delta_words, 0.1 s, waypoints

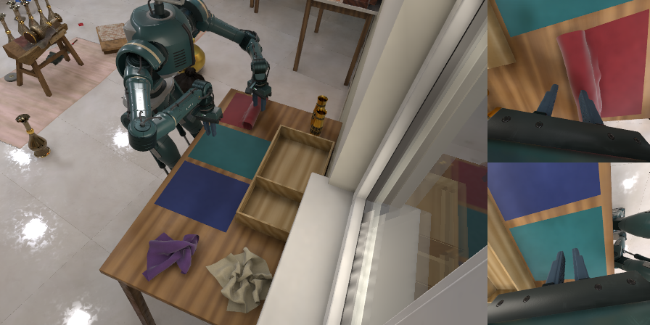R -72 982 997, 16 99 -7, -91 17 38, 16. L 138 1028 1234, 10 99 -5, -67 10 74, 41. Base. Camera 1102, 5 76 65, 100 -6 0

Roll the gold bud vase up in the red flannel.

R right 1 tipaway 0 L right 1 down 5 B500500500
